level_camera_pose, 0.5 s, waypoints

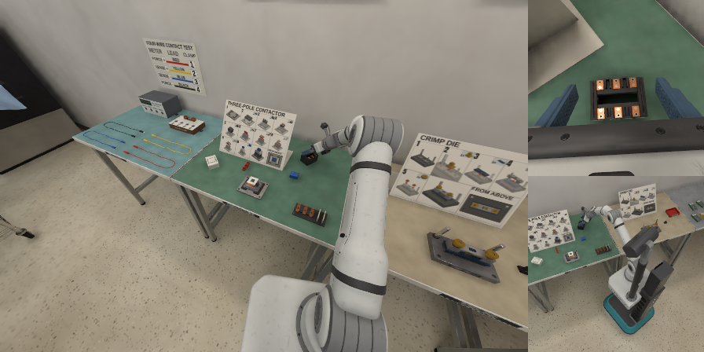R 263 605 784, -37 73 57, 84 0 55, 96. Base. Head 9 46. Camera 687, 0 72 69, 100 0 0
R566651446463573557584500555096 B500500500 E500500

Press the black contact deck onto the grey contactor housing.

R566656446463573557584500555096 B500500501
